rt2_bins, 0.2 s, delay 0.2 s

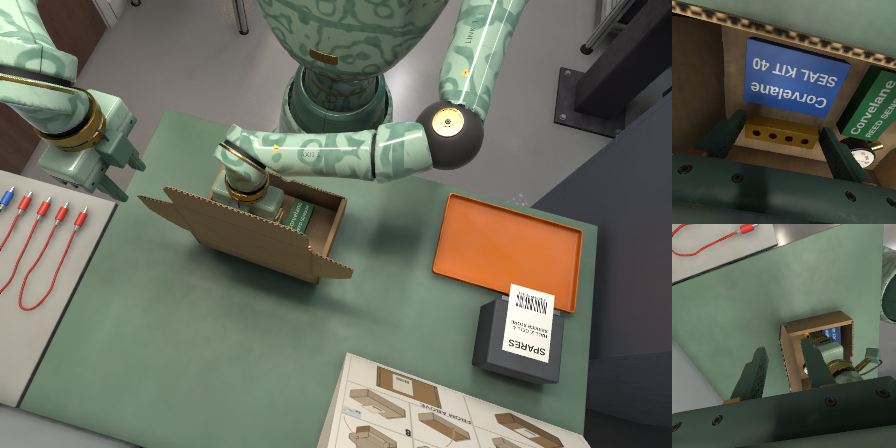R 569 -148 1014, 1 8 -100, -100 0 -1, 40. L 513 -15 799, 20 -1 -98, 1 100 -1, 89. Base. Camera 741 188 1591, -34 -6 -94, -33 94 6

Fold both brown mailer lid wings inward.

0 128 128 128 128 128 128 162 127 131 159 128 128 122 50 128 128 128
